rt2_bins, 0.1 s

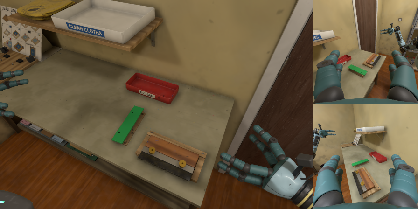R 398 -343 1119, 63 77 -7, 77 -63 -5, 112, tips 19 -66 131, 19 66 131, -19 66 131, -19 -66 131. L 415 301 1168, 35 -93 -10, -94 -35 -7, 112, tips 19 66 131, 19 -66 131, -19 -66 131, -19 66 131. Base. Camera 109 -206 1538, 67 17 -72, 22 -97 -2

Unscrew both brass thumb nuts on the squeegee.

0 128 128 128 128 128 128 0 128 128 128 128 128 128 128 128 128 128 128 128 128 128 128 128 128 128 0 128 128 128 128 128 128 128 128 128 128 128 128 149 134 122
